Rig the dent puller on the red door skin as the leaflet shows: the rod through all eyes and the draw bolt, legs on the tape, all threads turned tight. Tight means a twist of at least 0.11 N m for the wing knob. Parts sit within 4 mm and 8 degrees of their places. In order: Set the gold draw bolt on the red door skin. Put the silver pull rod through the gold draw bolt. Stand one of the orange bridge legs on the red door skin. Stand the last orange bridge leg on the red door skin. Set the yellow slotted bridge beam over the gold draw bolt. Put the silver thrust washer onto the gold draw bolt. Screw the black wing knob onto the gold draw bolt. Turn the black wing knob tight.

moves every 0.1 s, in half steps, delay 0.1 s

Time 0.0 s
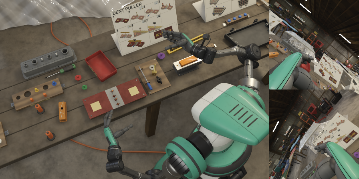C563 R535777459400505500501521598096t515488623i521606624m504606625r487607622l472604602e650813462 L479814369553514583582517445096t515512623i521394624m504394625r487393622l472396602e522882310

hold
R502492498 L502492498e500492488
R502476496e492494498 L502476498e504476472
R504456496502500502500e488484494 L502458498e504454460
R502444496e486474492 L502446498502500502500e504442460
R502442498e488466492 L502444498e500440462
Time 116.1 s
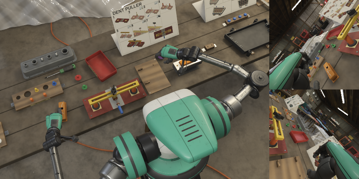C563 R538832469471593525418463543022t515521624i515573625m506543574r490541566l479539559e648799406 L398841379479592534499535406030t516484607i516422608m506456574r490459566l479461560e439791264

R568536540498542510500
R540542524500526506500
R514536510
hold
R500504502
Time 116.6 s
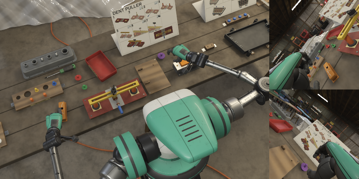C563 R550840476472591531434458562022t515521624i515573625m506543574r490541566l479539559e651798401 L398841379479592534499535406030t516484607i516422608m506456574r490459566l479461560e439791264

hold
hold
hold
hold
hold
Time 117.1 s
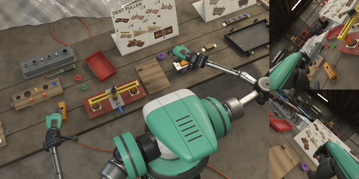C563 R550840476472591531434459562022t515521624i515573625m506543574r490541566l479539559e651798401 L398841379479592534499535406030t516484607i516422608m506456574r490459566l479461560e439791264

hold
hold
hold
hold
hold
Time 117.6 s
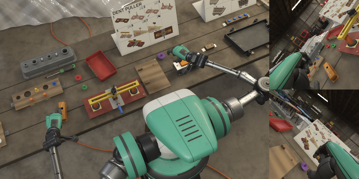C563 R550840476472591531434459562022t515521624i515573625m506543574r490541566l479539559e651798401 L398841379479592534499535406030t516484607i516422608m506456574r490459566l479461560e439791264

done
